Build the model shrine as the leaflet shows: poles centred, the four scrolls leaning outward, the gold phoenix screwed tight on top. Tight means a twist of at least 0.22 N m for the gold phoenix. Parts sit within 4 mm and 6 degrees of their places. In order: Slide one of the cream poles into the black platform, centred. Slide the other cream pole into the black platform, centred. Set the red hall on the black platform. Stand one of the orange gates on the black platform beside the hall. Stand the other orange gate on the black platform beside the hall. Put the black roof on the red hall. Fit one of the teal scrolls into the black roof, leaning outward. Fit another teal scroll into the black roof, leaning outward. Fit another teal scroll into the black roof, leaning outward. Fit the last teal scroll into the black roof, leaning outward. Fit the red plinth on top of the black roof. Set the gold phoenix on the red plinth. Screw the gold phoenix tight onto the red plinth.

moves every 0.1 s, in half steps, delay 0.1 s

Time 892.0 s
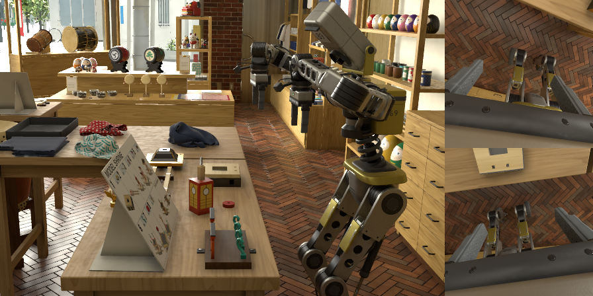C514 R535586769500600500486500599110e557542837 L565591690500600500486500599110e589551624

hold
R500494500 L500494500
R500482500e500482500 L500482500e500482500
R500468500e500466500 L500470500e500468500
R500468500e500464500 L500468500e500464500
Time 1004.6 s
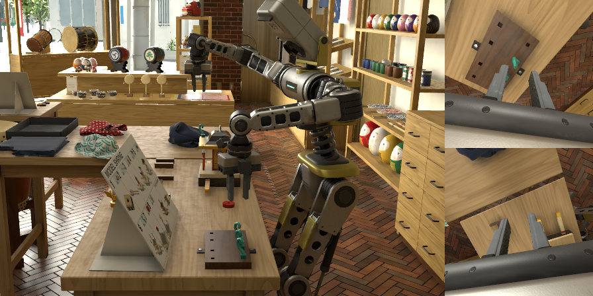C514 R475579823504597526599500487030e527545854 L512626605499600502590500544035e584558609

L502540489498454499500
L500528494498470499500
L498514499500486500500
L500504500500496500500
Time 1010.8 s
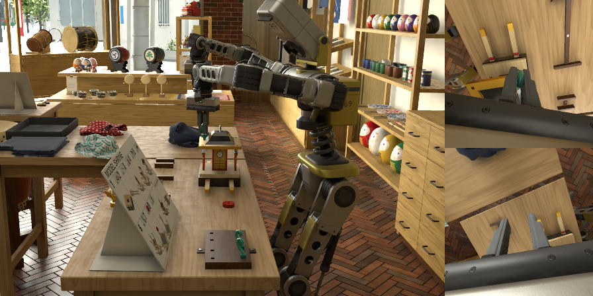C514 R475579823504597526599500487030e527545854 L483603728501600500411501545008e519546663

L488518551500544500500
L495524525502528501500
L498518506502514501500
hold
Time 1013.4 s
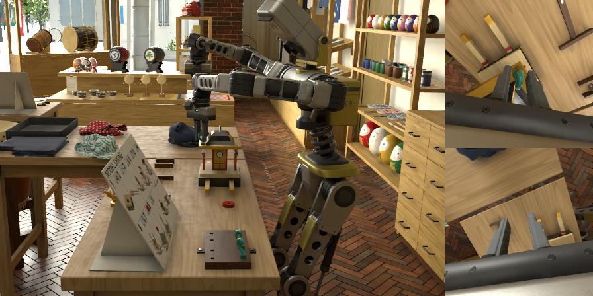C514 R475579823504597526599500487030e527545854 L481614737500600499428500569030e516553674

hold
hold
hold
hold
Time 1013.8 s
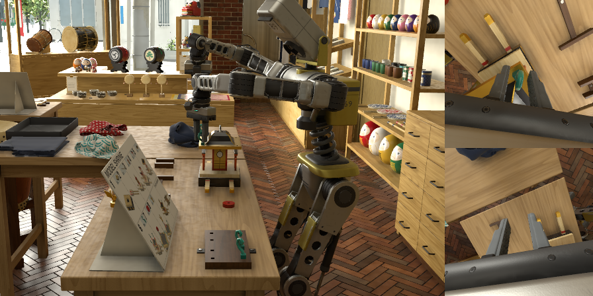C514 R475579823504597526599500487030e527545854 L481614737500600499428500569030e516553674

L500486500
L500470500
L500444500500494500500
L501426493500484500500
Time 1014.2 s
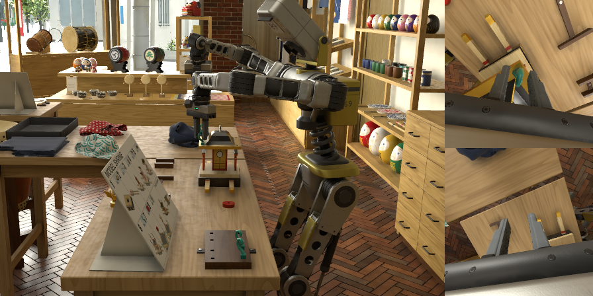C514 R475579823504597526599500487030e527545854 L481611737499600499428500569030e516551674

L507428464500462500500
L515446434500442500505
L518476415500434500500
L519502411500432500500e528486421
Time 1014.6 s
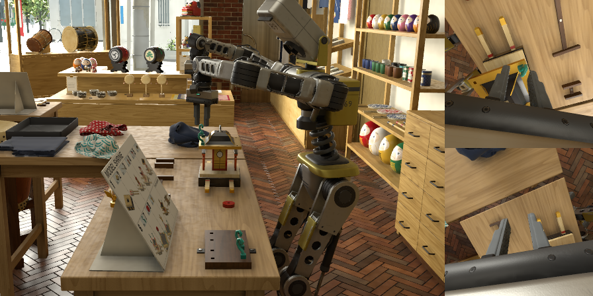C514 R475579823504597526599500487030e527545854 L483596727499600499410500543035e520543663

L519518413500430497500e532494422
L518522418500430497500
L517522422500432500500
L515522424499432502500
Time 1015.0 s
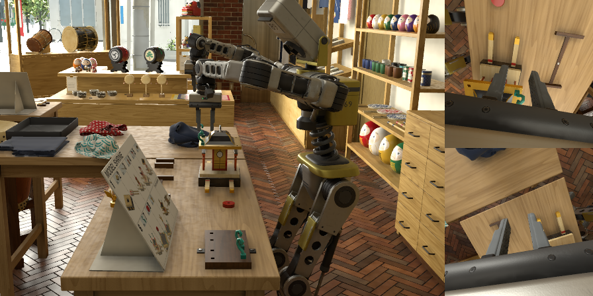C514 R475579823504597526599500487030e527545854 L486599711500600499400500499035e525542651

L516522426500430500500
L517522428498430499500
L516522429498432499500
L515520431500432500500
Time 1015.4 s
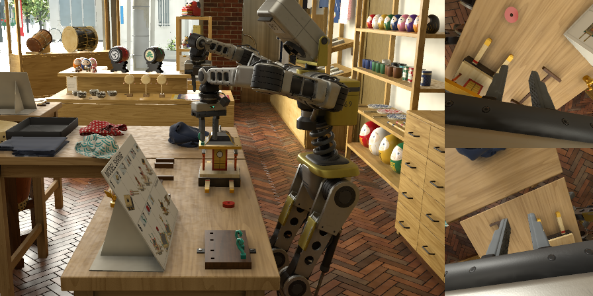C514 R475579823504597526599500487030e527545854 L490604695500600499413500450035e533544638

L513520432500430500500e542502457
L513520432500430500500
L515518434499432502500
L515518434499432502500
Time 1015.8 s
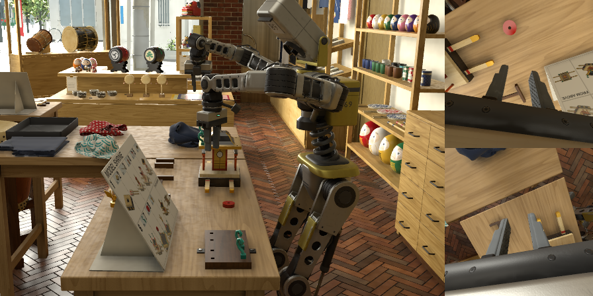C514 R475579823504597526599500487030e527545854 L493608680501600500449500414035e542545629

L515518434500432500500
L513518435500432500500
L513520435500430500500
L515520434500430500500e542504475
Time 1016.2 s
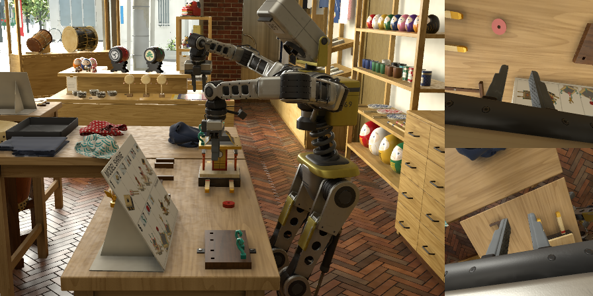C514 R475579823504597526599500487030e527545854 L496612666500600500498500400035e551547621

L515518434500432500500
L515516434499432502500
L515518434498432499500
L515520434500432500500
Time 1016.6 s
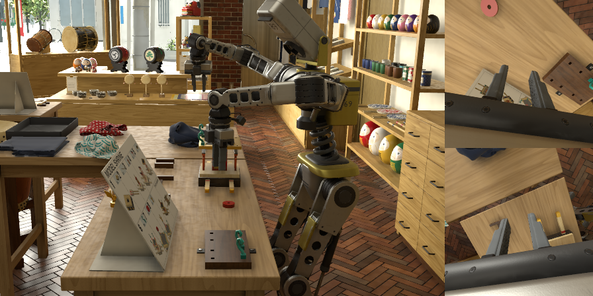C514 R475579823504597526599500487030e527545854 L499616652500600500547500412035e561549616

L515520431500432500500
L516518429500430500500
L516518429500430500500
L516520429499432502500
